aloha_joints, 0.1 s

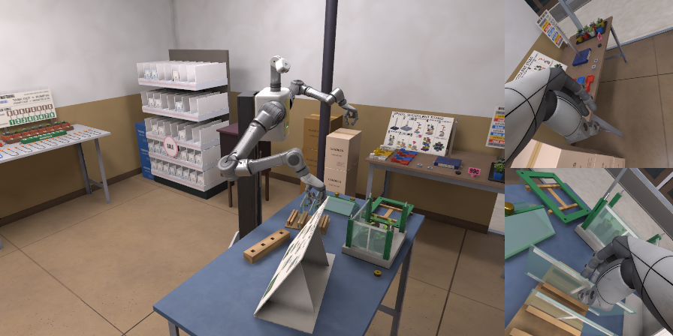R joints -32 48 34 130 55 -76 12, 329 -595 121, -6 1 -100, 99 -15 -6, 18, tips 16 34 134, 26 68 135, 7 68 135, -11 43 71. L joints 6 93 -15 133 52 -62 67, 522 457 236, 0 0 -100, -98 -19 0, 18, tips 16 -34 134, 26 -68 135, 7 -68 135, -11 -44 71. Torso joints 752. Base. Camera 370 -2012 851, -21 90 -37, 98 22 -2
[0.103, 1.631, -0.258, 2.315, 0.914, -1.085, 1.161, 0.17, 0.016, -0.034, 0.134, 0.026, -0.068, 0.135, 0.007, -0.068, 0.135, -0.011, -0.044, 0.071, -0.563, 0.837, 0.595, 2.274, 0.961, -1.318, 0.213, 0.17, 0.016, 0.034, 0.134, 0.026, 0.068, 0.135, 0.007, 0.068, 0.135, -0.011, 0.043, 0.071, 0.752, 0.000, 0.000, 0.000]

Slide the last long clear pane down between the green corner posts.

[0.103, 1.631, -0.258, 2.315, 0.914, -1.085, 1.161, 0.17, 0.016, -0.034, 0.134, 0.026, -0.068, 0.135, 0.007, -0.068, 0.135, -0.011, -0.044, 0.072, -0.563, 0.837, 0.595, 2.275, 0.961, -1.318, 0.213, 0.02, 0.018, 0.049, 0.131, 0.024, 0.057, 0.133, 0.006, 0.057, 0.132, -0.011, 0.043, 0.072, 0.752, 0.000, 0.000, 0.000]
